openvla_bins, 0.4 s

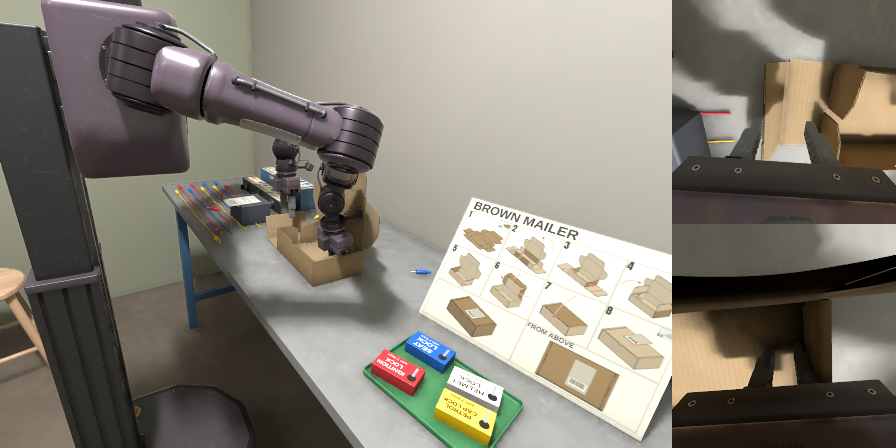R 3 123 976, 7 89 45, 52 36 -78, 22. L -160 -40 1169, 0 96 29, 52 25 -82, 51. Base. Camera 1303, 7 -92 -38

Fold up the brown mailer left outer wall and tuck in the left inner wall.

128 128 128 128 128 128 58 104 145 176 140 125 136 115 128 128 128
